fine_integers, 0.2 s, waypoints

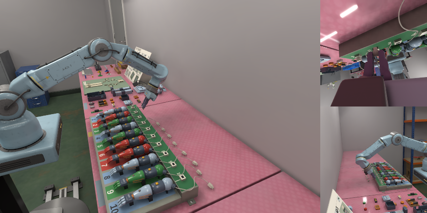R 617 73 56, -54 -4 -84, -13 -98 13, 11. Base. Camera 360 -822 492, 33 84 -44, 92 -38 -3
61700,7331,5599,29201,-2402,-8604,1067,0,0,0

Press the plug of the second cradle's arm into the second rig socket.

60811,7539,5739,29264,-880,-10066,0,-1,1,1
